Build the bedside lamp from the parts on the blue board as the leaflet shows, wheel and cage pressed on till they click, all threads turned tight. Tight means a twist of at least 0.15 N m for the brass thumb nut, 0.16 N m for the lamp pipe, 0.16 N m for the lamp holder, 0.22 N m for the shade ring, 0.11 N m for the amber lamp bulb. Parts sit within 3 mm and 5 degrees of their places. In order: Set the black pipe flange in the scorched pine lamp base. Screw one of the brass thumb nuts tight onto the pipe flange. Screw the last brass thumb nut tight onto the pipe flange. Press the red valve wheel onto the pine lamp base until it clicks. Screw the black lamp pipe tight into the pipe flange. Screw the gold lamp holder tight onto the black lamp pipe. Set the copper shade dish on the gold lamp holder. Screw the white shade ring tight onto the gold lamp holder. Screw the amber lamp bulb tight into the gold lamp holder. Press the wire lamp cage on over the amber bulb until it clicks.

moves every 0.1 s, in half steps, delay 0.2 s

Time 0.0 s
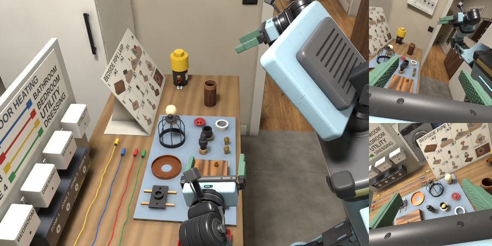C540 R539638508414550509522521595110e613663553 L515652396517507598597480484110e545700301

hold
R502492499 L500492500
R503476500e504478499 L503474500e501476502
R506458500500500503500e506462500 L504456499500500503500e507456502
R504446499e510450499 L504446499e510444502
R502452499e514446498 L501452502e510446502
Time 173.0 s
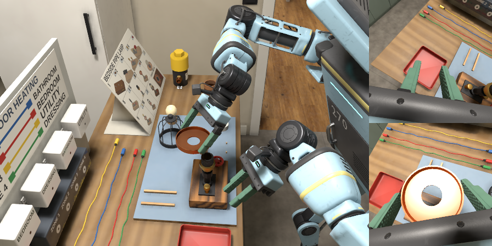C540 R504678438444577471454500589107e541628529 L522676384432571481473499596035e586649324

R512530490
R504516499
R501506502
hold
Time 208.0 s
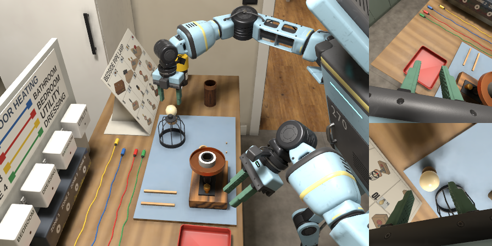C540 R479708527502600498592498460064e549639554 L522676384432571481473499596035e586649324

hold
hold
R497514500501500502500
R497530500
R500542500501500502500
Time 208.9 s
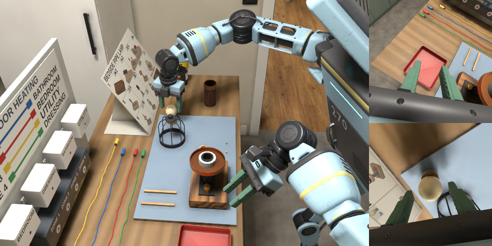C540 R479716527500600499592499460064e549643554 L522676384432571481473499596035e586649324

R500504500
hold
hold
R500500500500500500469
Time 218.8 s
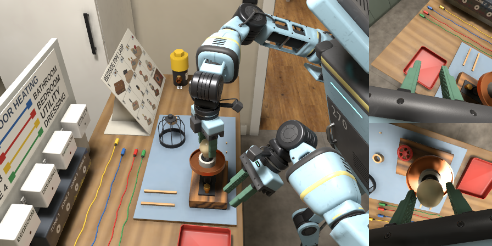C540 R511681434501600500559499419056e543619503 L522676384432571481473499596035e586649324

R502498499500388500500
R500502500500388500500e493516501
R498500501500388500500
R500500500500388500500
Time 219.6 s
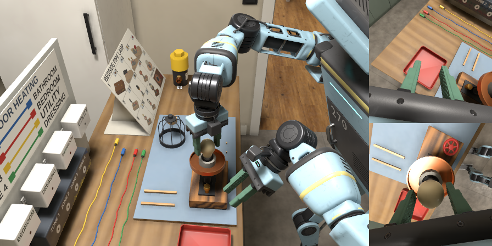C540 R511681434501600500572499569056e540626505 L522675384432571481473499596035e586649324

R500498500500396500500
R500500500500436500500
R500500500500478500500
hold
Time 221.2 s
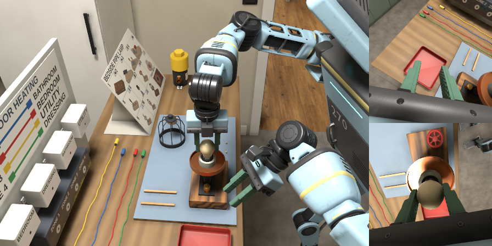C540 R511682434501600500599499487043e541623505 L522676385432571481473499596035e586649324

R499500498498612501500
R499500498500612500500e509478495
R499500498500612500500
R499500498501612502500e509480495
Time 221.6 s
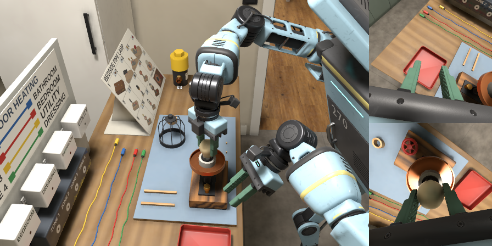C540 R512682434501600499546499411043e543618503 L522676385432571481473499596035e586649324

R499500498498612501500e510476494
R497500500498612501500
R499500498500612500500e515474487 Le499500498
R499498498500612500500
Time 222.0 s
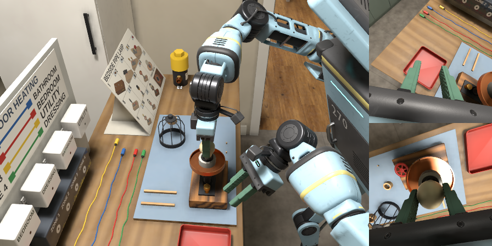C540 R512682434500600499474499403043e545614502 L522675385432571481473499596035e587648324

R500498500501612502500
R500498500501612502500e518474487
R498498501500606500500
R500498500500566500500
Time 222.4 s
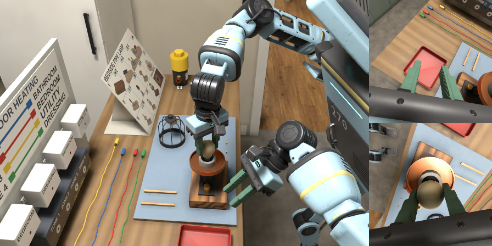C540 R512682434500600500406500466043e548608498 L522676384432571481473499596035e586648324

R500498500501522502500
hold
hold
hold
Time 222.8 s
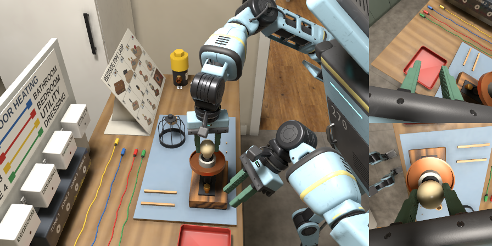C540 R512682434500600500400500494043e549607497 L522676384432571481473499596035e586648324

hold
hold
R498496501
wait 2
R500496500500468500513e500500503
R500494500500434500500
R500498500501412502500
R500504500500398500500e486522515
R500502500500392500500
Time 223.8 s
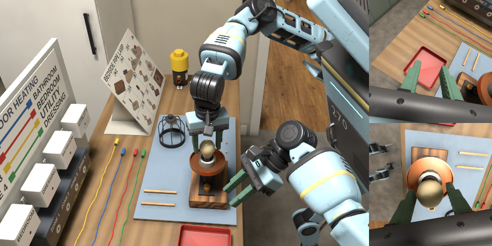C540 R511681434500600500407500462056e548609499 L522676384432571481473499596035e587648324

R500500500500392500500e489520515
R501500502500392500500
R502500499500392500500e489520509
R502502499502392499500
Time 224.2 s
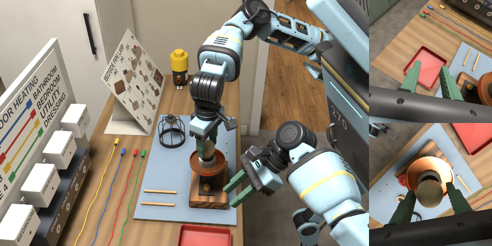C540 R511682434500600499454499411056e546612502 L522676384432571481473499596035e587648324

R500500500500390500500e491518505
R500502500500390500500
R500500500500392500500
R500500500500392500500e493518504
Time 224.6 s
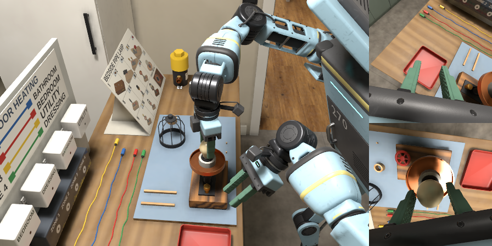C540 R511682434501600499544499410056e543618504 L522676384432571481473499596035e587648324

R500500500500392500500
R500500500500392500500
R501500502500392500500e494514500
R501502502500392500500
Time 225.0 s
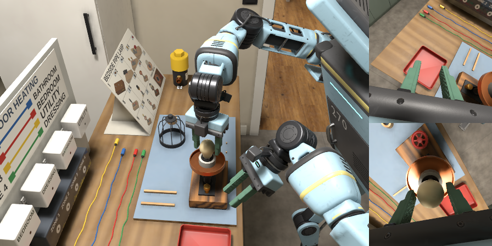C540 R511682434501600499596499472056e541623505 L522676384432571481473499596035e586648324

R500500500500392500500e497510500
R500502500500392500500
R500498500500390500500
R498500501500390500500e497512500
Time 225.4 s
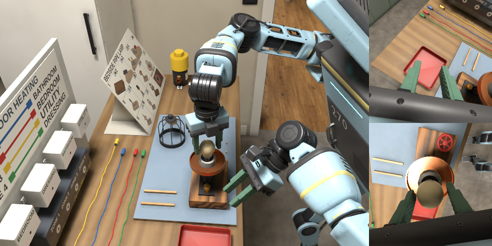C540 R512682434502600500586499551056e540626505 L522676384432571481473499596035e586648324

R500500500500392500500
R500500500500392500500
R500504500500398500500e497508500
R500500500500438500500
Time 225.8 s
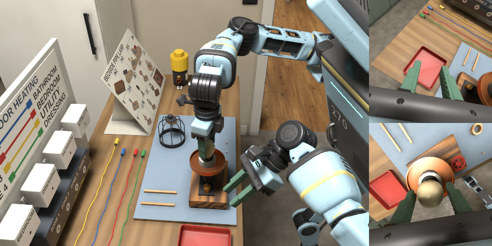C540 R511681434501600501531499595056e540628505 L522675385432571481473499596035e587648324

R500498500500478500500
hold
R500500500
hold
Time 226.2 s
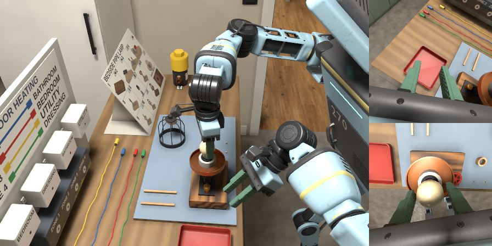C540 R511682434501600501482499598056e539629505 L522676384432571481473499596035e586648324

hold
hold
R500502500
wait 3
R500500500500532500476
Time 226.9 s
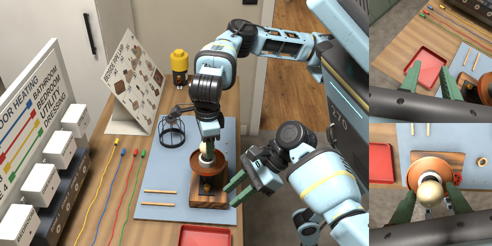C540 R511682434501600501482499598056e539629505 L522676384432571481473499596035e586648324

R500500500500566500500
R500502500500590500500e503492503
R500502500500602500500
R500500500500608500500e504486502
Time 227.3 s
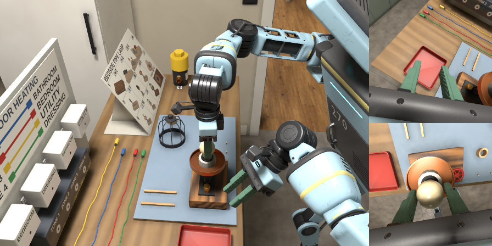C540 R512682434501600501506499600045e539629505 L522676384432571481473499596035e586648324

R500500500500608500500
R500500500500608500500e504486502
R500500500500610500500
R500500500500610500500e504484499
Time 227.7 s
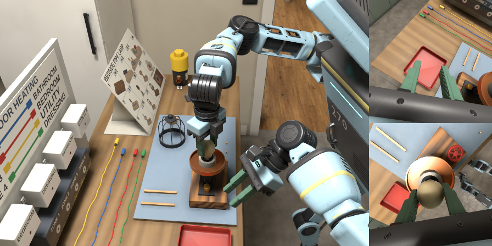C540 R512682434502600500576499565044e540626505 L522676384432571481473499596035e586648324

R500500500500608500500
R500500500501608502500e506484498
R500500500500608500500e506480495
R500500500500608500500
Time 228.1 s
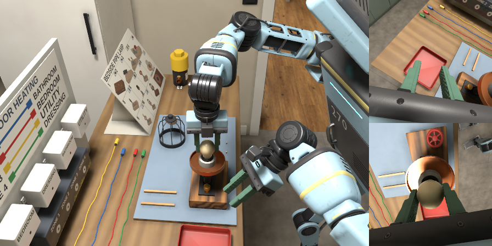C540 R512682434501600499598498478044e541623505 L522676384432571481473499596035e587648324

R500500500501608502500e508480493
R500500500500608500500
R500500500500610500500e509478492
R500500500500610500500
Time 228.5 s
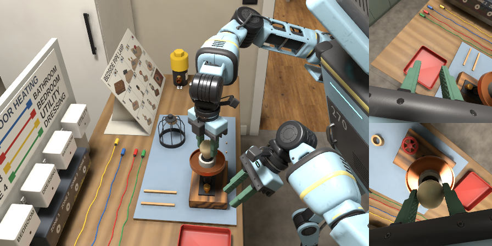C540 R511683434500600499550499414044e543618504 L522676384432571481473499596035e586648324

R500500500500608500500e511476491
R500500500500608500500 Le500506500
R500500500500608500500
R500500500500608500500e513478484
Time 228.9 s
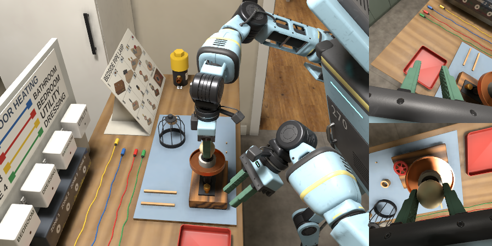C540 R511683434500600499470499404044e545613502 L522675384432571481473499596035e587648324

R500500500500608500500
R500500500500610500500
R500500500500602500500e514478480
R499500498500562500500
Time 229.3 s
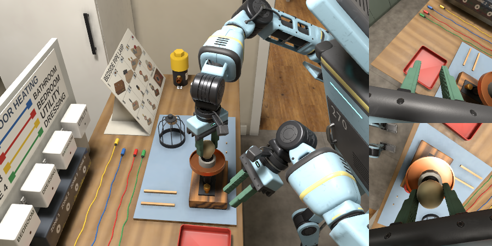C540 R511683434499600500410500457044e548609499 L522676384432571481473499596035e586649324

R499500498500522500500
hold
hold
R500498500500466500512
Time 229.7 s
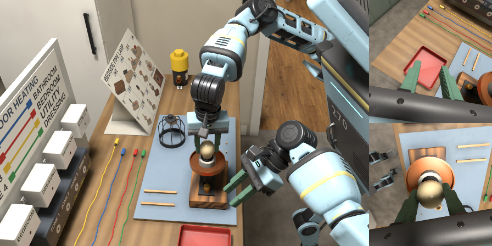C540 R511683434500600501400500495044e549607497 L522676385432571481473499596035e586649324

R500498500500430500500
R500500500500406500500e489516515
R500500500500394500500
R500500500500388500500
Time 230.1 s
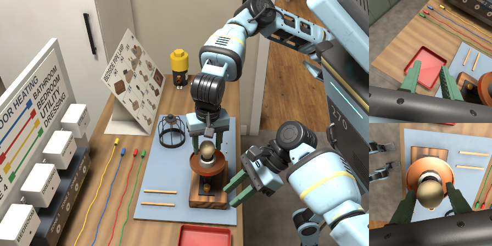C540 R511683434499600500408500461056e547609499 L522676384432571481473499596035e586649324

R500500500500386500500e486524515
R500502500500388500500
R502502499500388500500e489520509
R500500500500388500500
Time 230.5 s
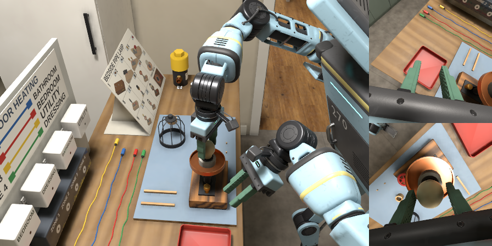C540 R511683434499600499468499405056e544615503 L522676384432571481473499596035e586649324

R500500500500388500500e491520505
R500500500502386499500
R500500500500386500500
R501506502500388500500e491522505
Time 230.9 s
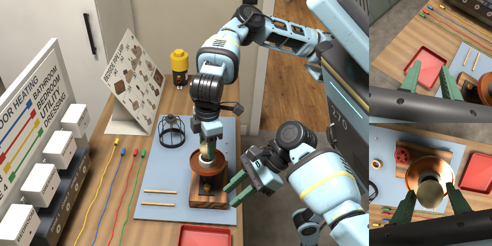C540 R512682434500600498551498414056e542619504 L522675384432571481473499596035e587648324

R500500500500388500500
R500498500500388500500e496514501
R501498502500388500500
R500500500500386500500e496514498
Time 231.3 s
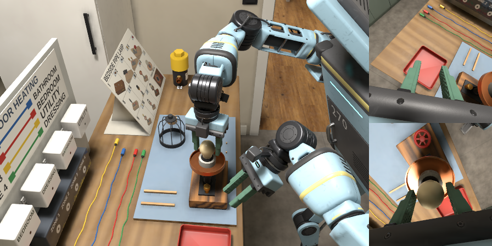C540 R512683434502600499598498482056e541624505 L522676384432571481473499596035e586649324

R500502500500386500500
R500500500500388500500e496512495
R500500500500388500500
R500500500500386500500e497510497
